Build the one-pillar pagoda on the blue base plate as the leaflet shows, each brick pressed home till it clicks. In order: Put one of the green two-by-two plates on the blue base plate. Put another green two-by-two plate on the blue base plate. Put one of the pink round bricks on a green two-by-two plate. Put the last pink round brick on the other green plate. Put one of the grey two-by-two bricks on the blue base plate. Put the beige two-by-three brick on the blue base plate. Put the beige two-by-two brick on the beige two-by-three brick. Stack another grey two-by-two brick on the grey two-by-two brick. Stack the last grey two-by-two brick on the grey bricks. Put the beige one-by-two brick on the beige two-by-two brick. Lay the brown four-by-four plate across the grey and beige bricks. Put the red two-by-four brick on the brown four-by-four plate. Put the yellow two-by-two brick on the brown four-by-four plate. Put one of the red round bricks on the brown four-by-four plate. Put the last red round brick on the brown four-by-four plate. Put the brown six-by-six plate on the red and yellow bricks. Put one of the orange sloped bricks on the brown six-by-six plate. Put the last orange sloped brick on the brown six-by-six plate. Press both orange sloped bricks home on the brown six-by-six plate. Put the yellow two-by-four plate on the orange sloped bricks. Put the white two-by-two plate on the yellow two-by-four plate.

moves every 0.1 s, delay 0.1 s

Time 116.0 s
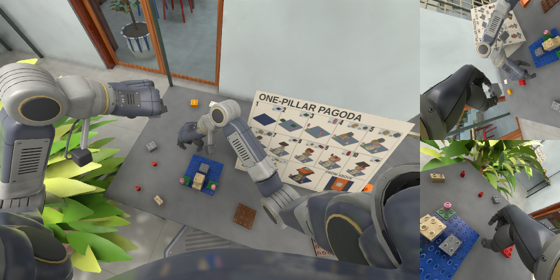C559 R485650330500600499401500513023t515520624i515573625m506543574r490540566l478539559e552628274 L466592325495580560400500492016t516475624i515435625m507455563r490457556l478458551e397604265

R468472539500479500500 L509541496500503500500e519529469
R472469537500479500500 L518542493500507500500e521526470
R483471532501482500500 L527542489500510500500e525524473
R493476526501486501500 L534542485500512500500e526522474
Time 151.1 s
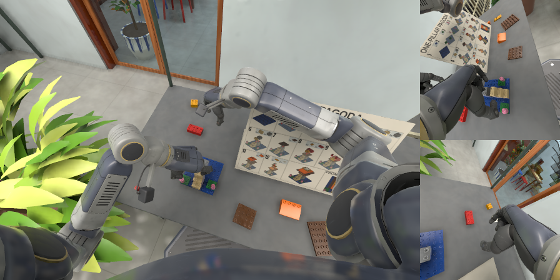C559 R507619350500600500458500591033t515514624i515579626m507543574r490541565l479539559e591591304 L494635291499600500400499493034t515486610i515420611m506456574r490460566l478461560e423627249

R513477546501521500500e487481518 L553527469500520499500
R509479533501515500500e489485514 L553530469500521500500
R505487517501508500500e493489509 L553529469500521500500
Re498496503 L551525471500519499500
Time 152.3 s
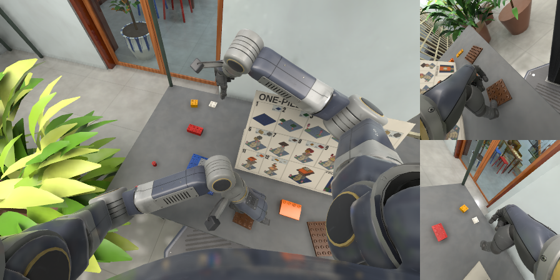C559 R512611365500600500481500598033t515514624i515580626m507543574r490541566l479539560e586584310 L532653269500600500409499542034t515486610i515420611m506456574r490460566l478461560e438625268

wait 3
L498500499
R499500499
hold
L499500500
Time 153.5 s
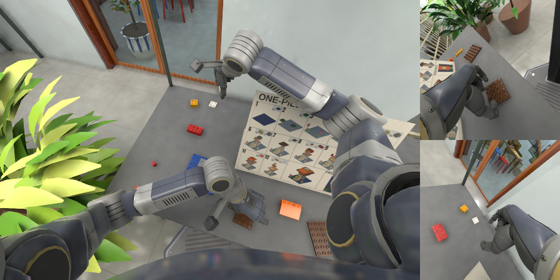C559 R511611365500600500481500598033t515514624i515580626m507543574r490541566l479539560e586584310 L531655269499600500409499542034t515486610i515420611m506456574r490460566l478461560e438625267

L500514499
L500510499
L499506499
L499504499500500500500
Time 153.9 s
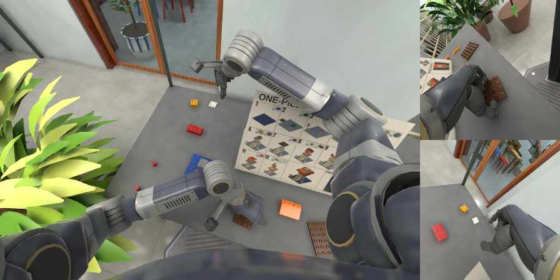C559 R511611365500600500481500598033t515514624i515580626m507543574r490541566l479539560e586584310 L531660269500600500409500542034t515486610i515420610m506456574r490460566l478461560e437626264

hold
Lt500501501
L499503499
Lt501496498i501504498
Lt501495497i501505497
hold
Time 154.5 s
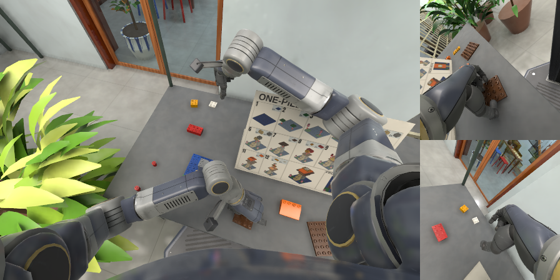C559 R511611365500600500481500598033t515514624i515580626m507543574r490541566l479539560e586584311 L531661269500600500409500542033t515486609i516420610m506456574r490460566l478461560e437627263

Lt500500501i500501500
Lt500498500i500503500m500500499r500500499l500500499
Lt500497500i500504500m500500497r500500497l501500497
hold
Lm500500497r500500497l501500497
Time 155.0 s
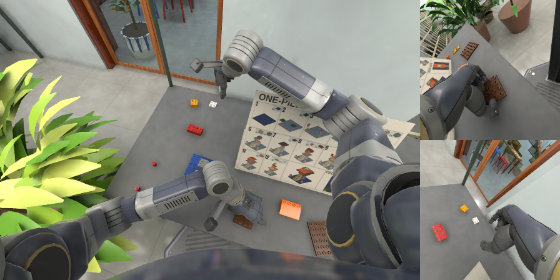C559 R511611365500600500481500598033t515514624i515580626m507543574r490541566l479539560e586584311 L531661269500600500409500542030t516484608i516422608m506456572r490460564l479461558e437627263

Lm500500497r500500497l500500498
hold
Lm500500497r500500497l500500498
hold
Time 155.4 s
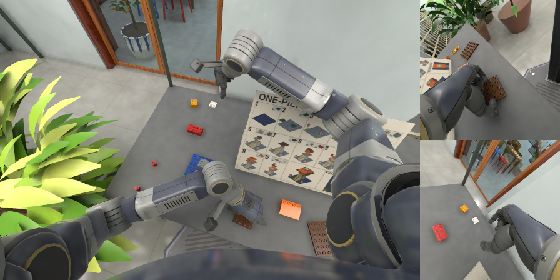C559 R511611365500600500481500598033t515514624i515580626m507543574r490541566l479539560e586584311 L531661269500600500409500542030t516484608i516422608m506456568r490460560l479461555e437627263

Lm500500497r500499498l500499498
L499500500
L499495500
L499488500500499500500m500499499r499499499l500499499
L495478504500494500500e497497505
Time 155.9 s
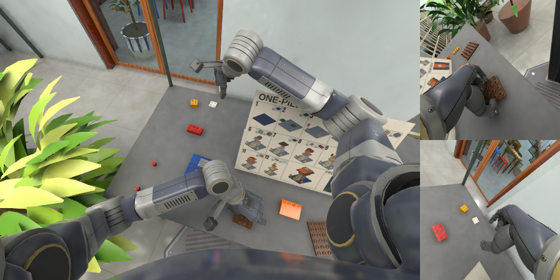C559 R511611365500600500481500598033t515514624i515580626m507543574r490541566l479539560e586584310 L531659269500600500409500542030t516484608i516422608m506456565r490459558l478459553e437626264

L490471510500487500500
L485467516500481500500
L482467520500476500500
L480472522500473500500
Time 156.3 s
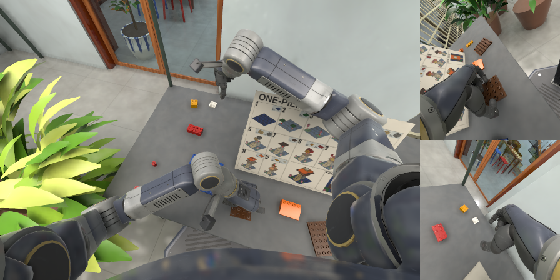C559 R511611365500600500481500598033t515514624i515580626m507543574r490541566l479539560e586584310 L526647275500600500402500521030t516484608i516422608m506455565r490459558l478459552e435626263

L480478522500473500500
L480483522500473500500
L480486522501474501500
L480489522501474501500
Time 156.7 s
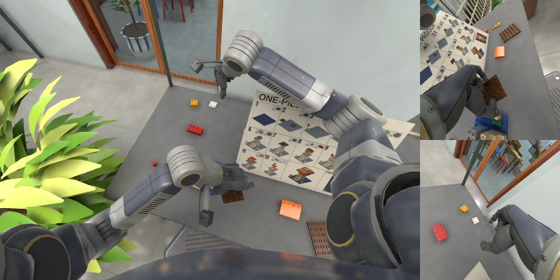C559 R511611365500600500481500598033t515514624i515580626m507543574r490541566l479539560e586584310 L518638285501600500402501480030t516484608i516422608m506455565r490459558l478459552e434629255

L480492522500473500500
L480494522500473500500
L480496522500474501500
L480498522501474501500e501501496
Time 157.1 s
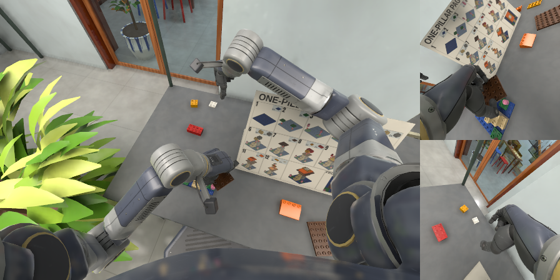C559 R511611365500600500481500598033t515514624i515580626m507543574r490541566l479539560e586584311 L509635295500600500418500443030t516484608i516422608m506455565r490459558l478459552e436630248

L480500522501474500500
L480503522500474500500
L481507521500474500500
L484513518500478501500
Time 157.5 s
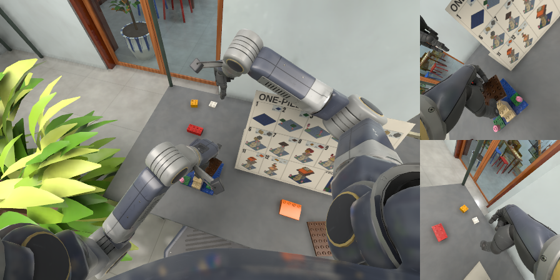C559 R511611365500600500481500598033t515514624i515580626m507543574r490541566l479539560e586584311 L500635305500600500447500415030t516484608i516422608m506455565r490459558l478459552e437631246

L488517513501484501500
L494515506501492500500
L499510501
hold
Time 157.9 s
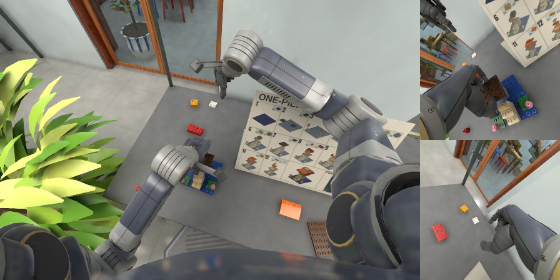C559 R511611365500600500481500598033t515514624i515580626m507543574r490541566l479539560e586584310 L496642310500600500465500406030t516484608i516422609m506455565r490459558l478459552e442632238

L500501499
hold
hold
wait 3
L499499499500499500500
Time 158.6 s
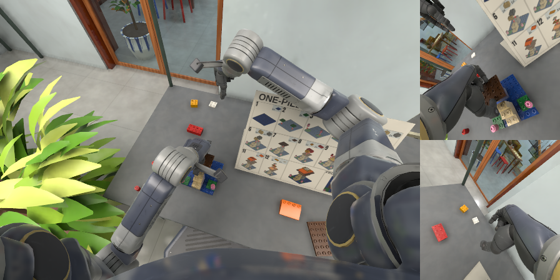C559 R511611365500600500481500598033t515514624i515580626m507543574r490541566l479539560e586584311 L496642310500600500464500407030t516484608i516422608m506455565r490459558l478459552e444632235

hold
L500500499
L500500499
hold
L500500499500501500500
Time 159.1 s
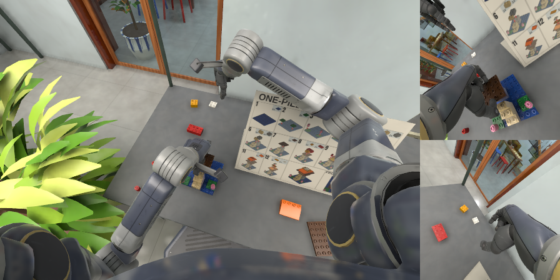C559 R511611365500600500481500598033t515514624i515580626m507543574r490541566l479539560e586584311 L496642310500600500465500406030t516484608i516422608m506455565r490459558l478459552e444632236

L500501498500502500500
L500503498499503499500
L501503498
L501503498500501499500
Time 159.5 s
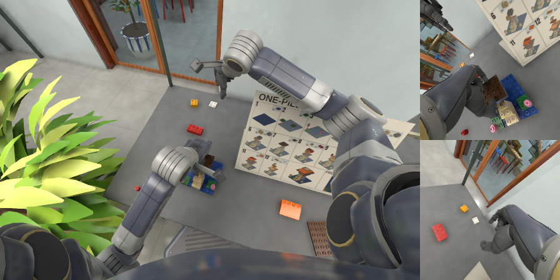C559 R511611365500600500481500598033t515514624i515580626m507543574r490541566l479539560e586584311 L497643310501600499462500407030t516484608i516422608m506455565r490459558l478459552e445632234

hold
hold
L500500500
L500500501
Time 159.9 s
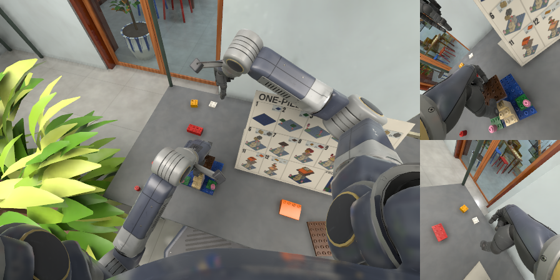C559 R511611365500600500481500598033t515514624i515580626m507543574r490541566l479539560e586584311 L497644310501600499462500408030t516484608i516422608m506455565r490459558l478459552e446632232

L498500500
L497500498
L498500497
L500500496
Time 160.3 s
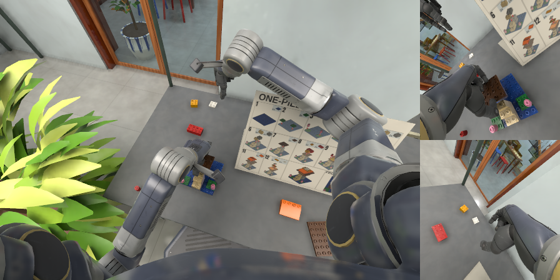C559 R511611365500600500481500598033t515514624i515580626m507543574r490541566l479539560e586584311 L496644310501600499462500408030t516484608i516422608m506455565r490459558l478459552e447632231

L502500497
L503500499
L501500501
L499501501
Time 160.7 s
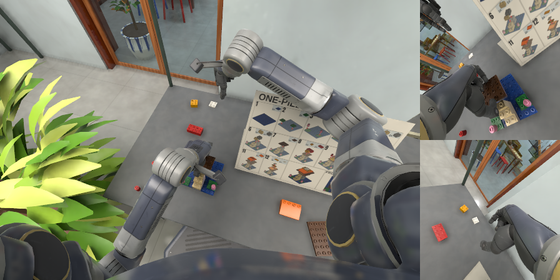C559 R511611365500600500481500598033t515514624i515580626m507543574r490541566l479539560e586584311 L497644310501600499462500408030t516484608i516422609m506455565r490459558l478459552e447632232

L498503500499500501500
L498506498498500501500
L498508498497500501500
L498510498497500501500
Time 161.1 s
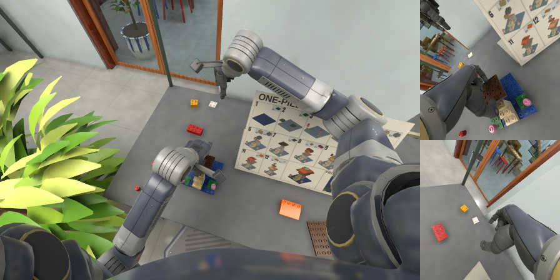C559 R511611365500600500481500598033t515514624i515580626m507543574r490541566l479539560e586584311 L497645310501600498462498408030t516483607i516421608m506455565r490459558l478459552e446632233

L498509499498500502500
hold
L499506499499500501500
L499504499500500500500
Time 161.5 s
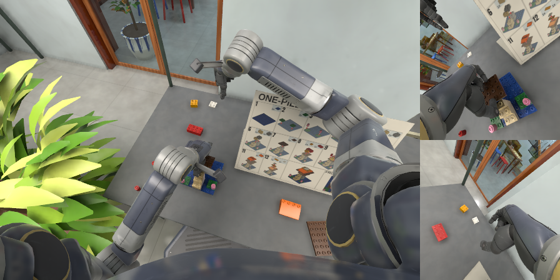C559 R511611366500600500481500598033t515514624i515580626m507543574r490541566l479539560e586585311 L497645310500600497462497408031t516484607i516421607m506455565r490459558l478459552e444632235

L499502499501500499500
L499500499502500499500
hold
hold
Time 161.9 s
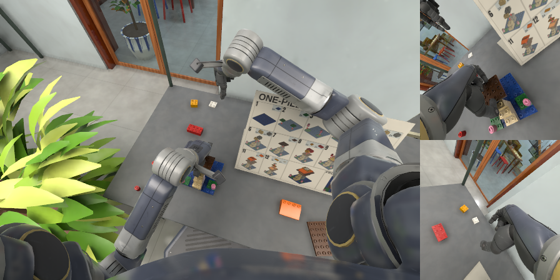C559 R511611365500600500481500598033t515514624i515580626m507543574r490541566l479539560e586584311 L497645310501600499462500408030t516484607i516422608m506455565r490459558l478459552e447632231

L499500499i500503499r500499500
Lt500499500i500501500
L499499499t500501501i500499501r500501500
L499498499t499502502i499498503r500501500
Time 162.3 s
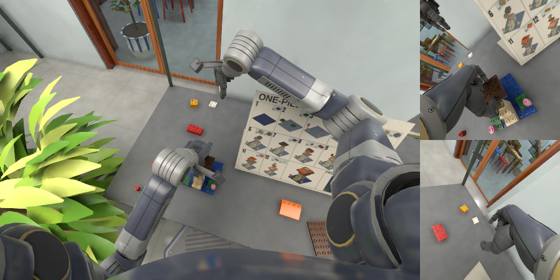C559 R511611365500600500481500598033t515514624i515580626m507543574r490541566l479539560e586584311 L497645310501600499462500408030t516484608i516422608m506455565r490458558l478459552e448632230

L500493499t499502502
L500488501t500501502
L497483509t500501501m500501503r500500502l500501502
L494479518m500501505r500500504l500501504
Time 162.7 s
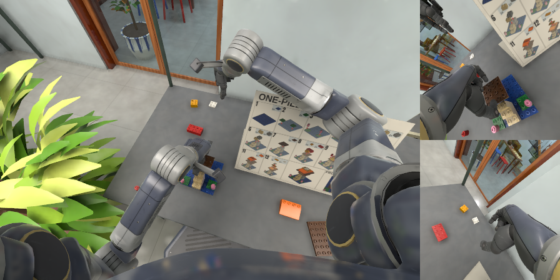C559 R511611365500600500481500598033t515514624i515580626m507543574r490541566l479539560e586584311 L496640312501600500462500408034t516486610i515420611m506455565r490459558l478459553e439632242

L492482531500499500500t500501500i500499500m500500506
L490490542m500500506r500500502l500500503
L489505548r500500502
L488521549501499500500r500500502l501500502
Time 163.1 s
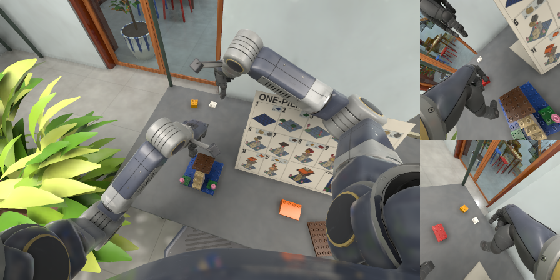C559 R511611365500600500481500598033t515514624i515580626m507543574r490541566l479539560e586584310 L493636326501600499462500407034t516487610i515419611m506456572r490459562l478460557e431627259

L487528549m500500501r500500502
L487528549r500500502e493489520
L489522543501499501500r500500502l500501501
L491515533
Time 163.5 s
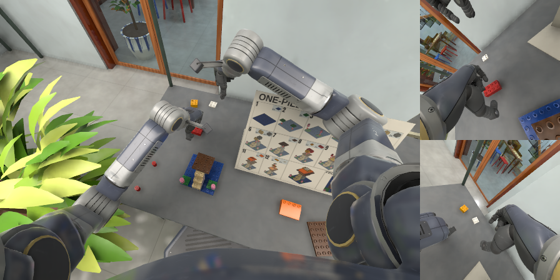C559 R512611365500600500481500598033t515514624i515580626m507543574r490541566l479539560e586584310 L488647348500600499464499407035t516487610i515419611m506456574r490459564l478460558e428622268

L495508519
R500499498 L498502506l501500501
hold
hold
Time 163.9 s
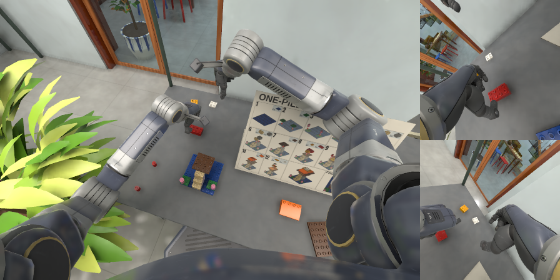C559 R511611365500600500481500598033t515514624i515580626m507543574r490541566l479539560e586584310 L486649355500600500464500407035t516487610i515419611m506456574r490459566l479461559e428619273

hold
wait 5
L500500498
hold
hold
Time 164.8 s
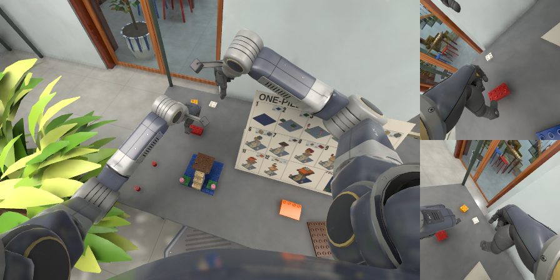C559 R512611365500600500481500598033t515514624i515580626m507543574r490541566l479539560e586584310 L486650355500600500464500407035t516487610i515419611m506456574r490459566l479461560e428620273

L500503499t500499498i501502497
L500507498t501490496i502510496
L500508498500501500500t502488496i502512497
L500507498t501489498i501510499
